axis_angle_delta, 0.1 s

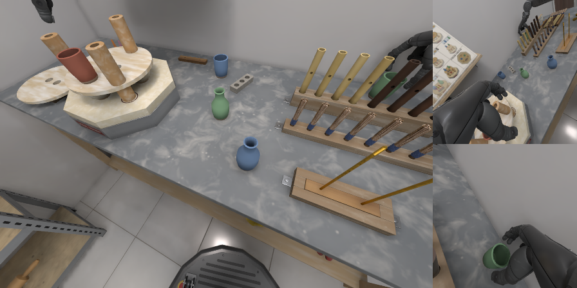R 737 -394 78, 0 0 -100, 97 26 0, 70, tips 15 4 125, 24 90 126, 6 87 126, -10 40 66, -21 39 60. L 449 341 303, 0 0 -100, -77 64 0, 68, tips 14 -5 124, 24 -88 126, 7 -89 126, -10 -40 66, -21 -39 59. Base. Camera 250 17 361, 54 15 -83, 18 -98 -7

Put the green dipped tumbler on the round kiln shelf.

right position: 0.0 0.1 -1.6; rotation: 0.80 -0.15 -0.58 0.1; gripper: 6.4; thumb: 0.0 0.2 0.0; index: 0.0 -0.1 0.0; middle: 0.0 -0.5 0.0; ring: 0.0 0.0 0.0; little: 0.0 0.0 0.0
left position: 0.0 0.0 0.0; rotation: 0.91 -0.25 -0.32 0.1; gripper: 6.9; thumb: 0.0 0.1 0.0; index: 0.0 0.0 0.0; middle: 0.0 0.0 0.0; ring: 0.0 0.0 0.0; little: 0.0 0.0 0.0
base: 0.0 0.0 0.0
